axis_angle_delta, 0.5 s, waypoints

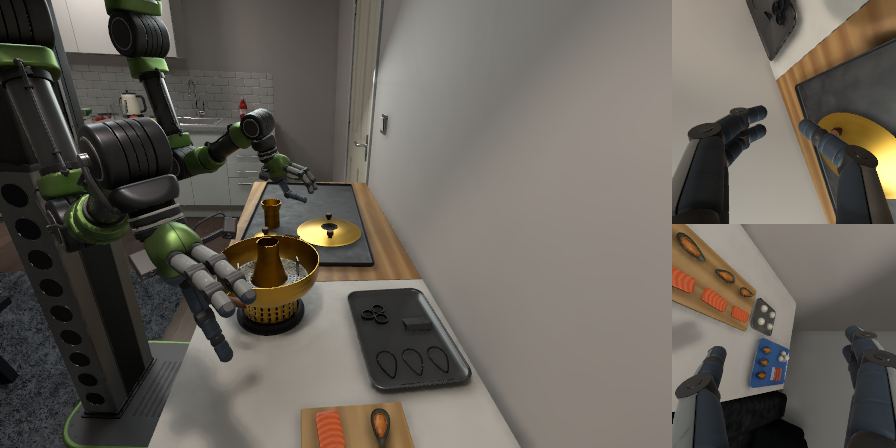R 554 -604 285, 67 -58 -46, 28 -39 88, 126, tips 0 -75 146, 12 74 147, -12 74 147. L 589 28 217, 77 -25 -58, -48 38 -79, 35, tips 0 25 145, 12 -27 147, -12 -27 147. Camera 664 -884 547, 2 91 -42, 100 0 4

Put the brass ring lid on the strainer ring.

right position: 0.0 0.0 0.0; index: 0.0 0.0 0.0; middle: 0.0 0.0 0.0
left position: 2.5 10.5 -2.5; rotation: -0.74 0.33 0.58 45.8; gripper: 3.6; thumb: 0.0 0.2 0.1; index: 0.0 0.1 0.0; middle: 0.0 0.2 0.0
